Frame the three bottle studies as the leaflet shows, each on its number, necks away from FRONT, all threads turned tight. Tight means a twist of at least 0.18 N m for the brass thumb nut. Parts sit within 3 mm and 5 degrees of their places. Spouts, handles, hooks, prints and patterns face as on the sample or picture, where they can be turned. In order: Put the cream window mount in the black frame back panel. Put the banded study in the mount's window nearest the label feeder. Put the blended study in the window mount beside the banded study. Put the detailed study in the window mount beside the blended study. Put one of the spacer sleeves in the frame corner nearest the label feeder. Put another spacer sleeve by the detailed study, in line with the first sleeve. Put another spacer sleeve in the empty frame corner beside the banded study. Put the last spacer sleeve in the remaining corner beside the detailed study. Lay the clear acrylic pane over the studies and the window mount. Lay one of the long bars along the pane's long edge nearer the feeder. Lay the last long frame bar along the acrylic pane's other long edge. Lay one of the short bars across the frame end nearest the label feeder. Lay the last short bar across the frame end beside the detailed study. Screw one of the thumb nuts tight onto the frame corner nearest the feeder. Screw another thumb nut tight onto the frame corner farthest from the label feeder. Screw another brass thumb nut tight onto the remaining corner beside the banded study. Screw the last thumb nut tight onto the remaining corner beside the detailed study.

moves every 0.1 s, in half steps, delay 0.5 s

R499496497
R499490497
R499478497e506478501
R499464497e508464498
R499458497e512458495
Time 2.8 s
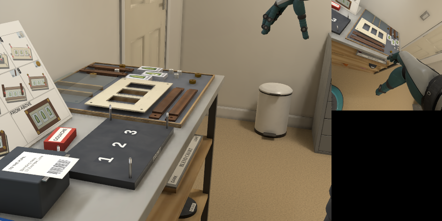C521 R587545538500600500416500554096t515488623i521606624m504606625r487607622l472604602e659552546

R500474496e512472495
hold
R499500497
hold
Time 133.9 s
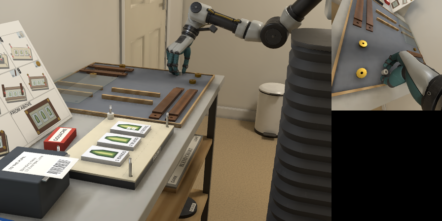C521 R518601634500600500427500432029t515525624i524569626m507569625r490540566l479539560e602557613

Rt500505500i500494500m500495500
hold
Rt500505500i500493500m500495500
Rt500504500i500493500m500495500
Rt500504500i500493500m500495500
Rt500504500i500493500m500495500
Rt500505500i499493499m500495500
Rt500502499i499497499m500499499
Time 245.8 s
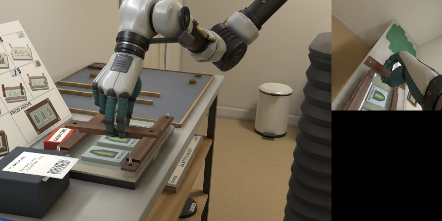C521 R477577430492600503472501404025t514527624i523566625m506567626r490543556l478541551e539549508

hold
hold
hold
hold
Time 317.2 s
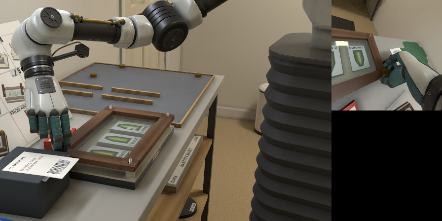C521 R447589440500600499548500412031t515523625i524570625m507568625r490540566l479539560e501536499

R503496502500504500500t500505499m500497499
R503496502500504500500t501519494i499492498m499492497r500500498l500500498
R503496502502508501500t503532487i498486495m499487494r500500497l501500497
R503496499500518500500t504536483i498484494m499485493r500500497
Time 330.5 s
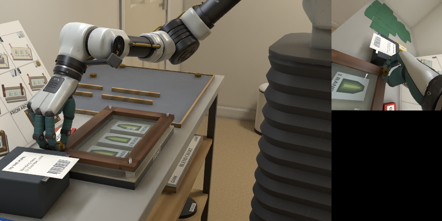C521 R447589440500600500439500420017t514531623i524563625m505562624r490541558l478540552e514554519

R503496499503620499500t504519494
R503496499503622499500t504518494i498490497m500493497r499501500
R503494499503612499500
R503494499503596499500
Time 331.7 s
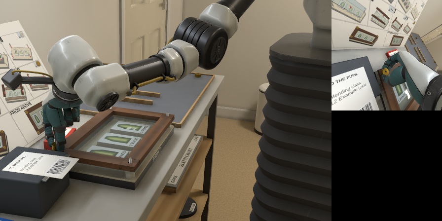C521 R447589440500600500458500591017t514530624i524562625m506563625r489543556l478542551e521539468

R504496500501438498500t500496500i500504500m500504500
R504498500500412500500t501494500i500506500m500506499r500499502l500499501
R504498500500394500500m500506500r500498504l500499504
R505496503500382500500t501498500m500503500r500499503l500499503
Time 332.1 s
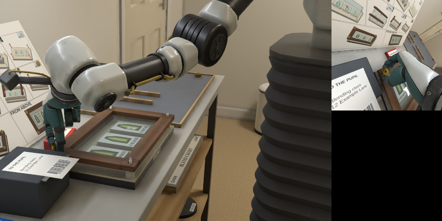C521 R447589440500600500458500591018t514530624i524563625m506563625r489543556l478542551e521539468

R503494502500378500500r500499506l501499505
R503494502500378500500l501500503
R502496501498378499500r500499505l500500503
R502496501498378499500r500500502l500500502
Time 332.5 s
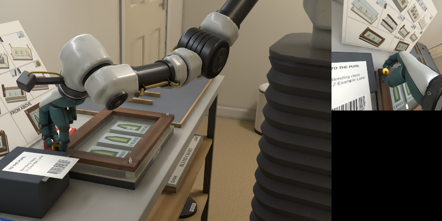C521 R447590440500600500417500556030t514524624i524569626m506569625r490542558l478541553e525553482

R503496499498380499500r500500502
R503496499498388499500
R503494499498396499500
R502496501499402497500l501499501
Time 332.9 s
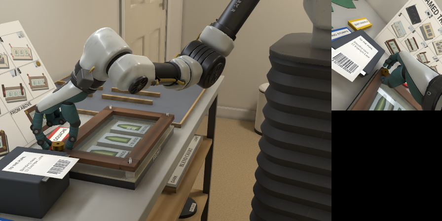C521 R447589440500600501403500477031t514524624i524570626m506570625r490540564l478540557e523559505

R500494500499406497500
R501496498499408497500
R502496497498410499500m501503501
R505496496498414499500
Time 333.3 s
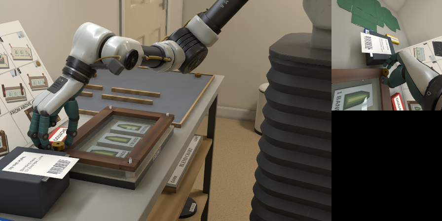C521 R447589440499600501447500415031t514524624i524570626m506570625r490540566l478540559e512552520

R505496496500416500500m501506502
R508496495501434498500m501506502
R508496498501462498500m501506502
hold
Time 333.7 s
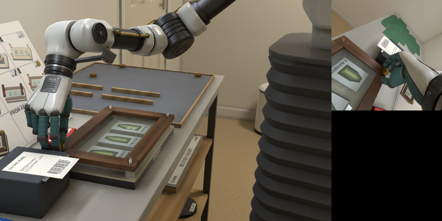C521 R447589441499600501498501400029t514524624i524570626m506566624r490540566l479539560e505543515

R506496501m500506501
hold
Rt501504500i499494500m500496500
R505496499500502500500m500494500
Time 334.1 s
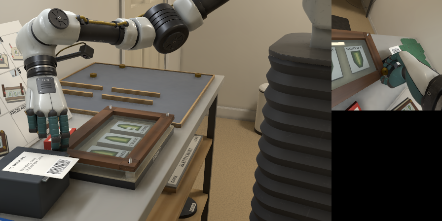C521 R447589440499600499547500412030t514524624i524570626m507568625r490540566l479539560e501537500

Rt500504500i500494499m500494499
R503498502501504498500t500501500i500499499m499498499
R503498502501504498500t501511497i499495498m499495497r500500499l500500499
R503496502500510500500t503525491i498489496m499489495r500500497l501500497
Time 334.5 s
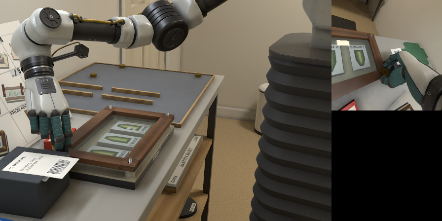C521 R447589440499600500548500412030t515525624i524569626m507570626r490540566l479539560e501536499

R503496502500518500500t503527490i498488496m500489495
R503496502502544501500i498487496r500500497l501501497
R504496500502570501500t504529489i498485495m499490496r500500497l501500497
R504496500499586502500t505528489l500500498
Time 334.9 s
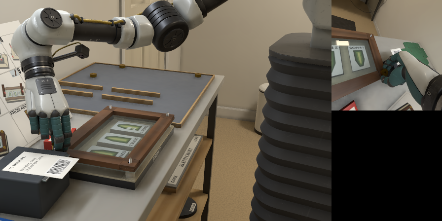C521 R447589440500600500547500412022t515527624i524564625m506564625r490540566l479539560e502536499

R504496500497592501500t506532487i498482494m499487495r500500497l500500498
R504496500498592499500m500486494l500500498
R505496499500594500500t506531487m500487494r500501497l500501498
R504496498500596500500t507526490i497486495m500489495r500501497l500501498
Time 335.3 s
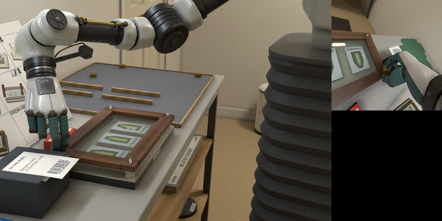C521 R447590440500600501528501404017t514530623i523562624m506561623r490540563l479539556e503542510

R505496499500602500500t507520493i497489496m500492497
R503496499500610500500t508516496i498492498m500494498r500501498l500501499
R503496499503618499500t507512497i498493498m500495499l500501499
R504498498503620499500t506510498i499494498m500496499r500501499l500501499
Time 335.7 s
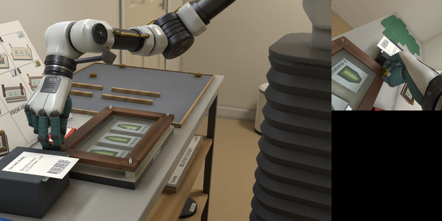C521 R447589440500600500468500405015t512531623i525561625m506561624r490540560l479539553e509549521

R504498498503624499500t504508498i499494498m500497499r500502499
R504498498503622499500t504507498i499495498m500498499
R504498498503622499500t504509498i499494498
R504498498503622499500t504512497i499493498m500496498
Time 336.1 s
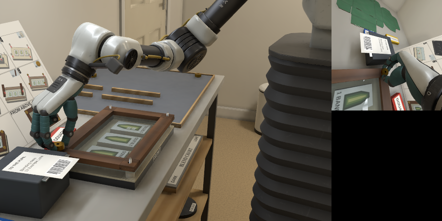C521 R447589440500600499410500457017t514530624i524562626m506561625r490541557l478541551e520558512

R505496496503610499500t505517495i498490497m500494497
R505496496503596499500t505520494i498489497m500493497
R504496498501580498500
R504496498501552498500i498489496m499492497
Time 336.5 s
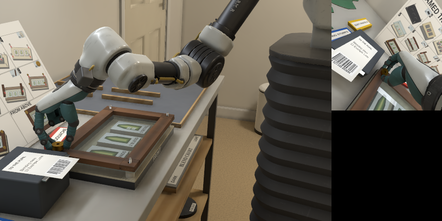C521 R447589440500600499407501537018t514529624i524562625m506561624r490543556l478542551e525557489

Rt506519494
Rt506518494m500493497
hold
hold
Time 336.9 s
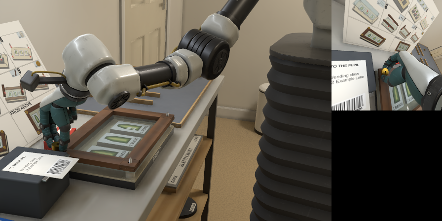C521 R447590440500600500444500583017t514530624i523562625m506561624r490543556l478542551e522542471

R502496501500500500500
hold
hold
hold
